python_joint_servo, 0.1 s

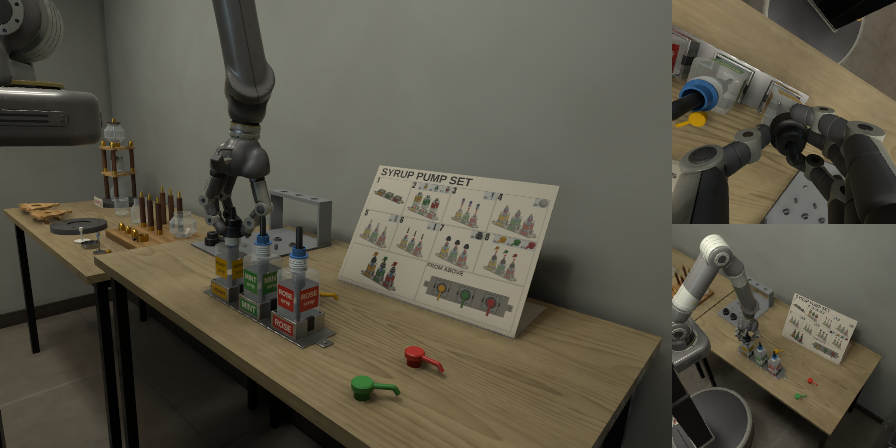R joints 14 34 7 135 -1 19 -144, 400 -15 159, -8 10 -99, -61 78 13, 38, tips 0 -26 175, 30 15 175, 0 35 178, -30 15 174. Torso joints 923. Base. Camera 88 -882 381, 52 82 -23, 85 -53 3
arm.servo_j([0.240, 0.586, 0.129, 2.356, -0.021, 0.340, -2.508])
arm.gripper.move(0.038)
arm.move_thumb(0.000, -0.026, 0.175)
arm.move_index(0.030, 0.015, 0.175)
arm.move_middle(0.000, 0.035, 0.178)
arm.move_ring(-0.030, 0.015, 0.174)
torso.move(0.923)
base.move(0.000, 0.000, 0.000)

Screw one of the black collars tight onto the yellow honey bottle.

arm.servo_j([0.231, 0.590, 0.128, 2.354, -0.019, 0.335, -2.499])
arm.gripper.move(0.023)
arm.move_thumb(0.000, -0.003, 0.166)
arm.move_index(0.030, 0.011, 0.173)
arm.move_middle(0.000, 0.002, 0.167)
arm.move_ring(-0.030, 0.014, 0.174)
